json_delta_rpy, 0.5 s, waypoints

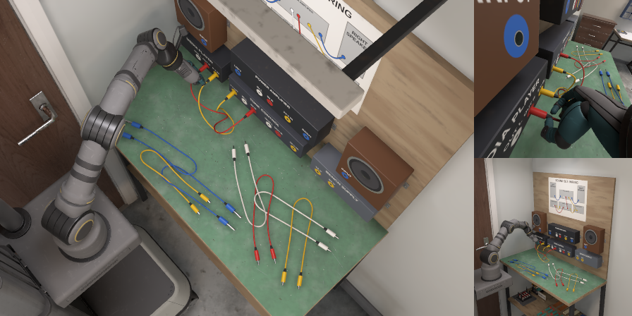R 609 145 114, 49 20 -85, -11 -95 -28, 3, tips 15 27 91, 15 49 91, 6 37 58. Base. Camera 93 -588 1593, 26 28 -92, 74 -68 0

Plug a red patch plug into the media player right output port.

{"arm": {"position": {"x": -1.6, "y": -1.0, "z": 4.5}, "grip": 0.12, "thumb": {"thumb_x": -0.1, "thumb_y": -2.9, "thumb_z": -1.0}, "index": {"index_x": -1.0, "index_y": 7.0, "index_z": 1.0}, "middle": {"middle_x": 0.0, "middle_y": 0.0, "middle_z": 4.6}}, "base": {"forward": 0.1, "left": 0.1, "turn_left": 0.0}}
